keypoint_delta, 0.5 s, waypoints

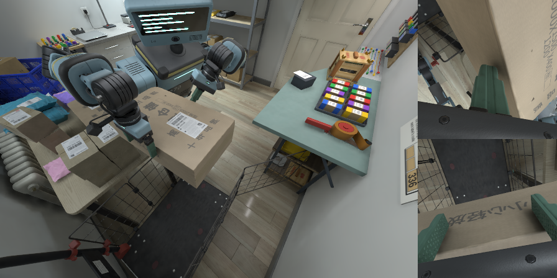R -236 395 301, -8 100 -2, -83 -6 56, 104. L -78 389 535, -57 79 -23, -75 -62 -25, 0. Base. Camera 1490, -1 77 64, 100 2 0

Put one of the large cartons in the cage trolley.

R507494510496498502504500497 L493496499496493491495494491 B530507507
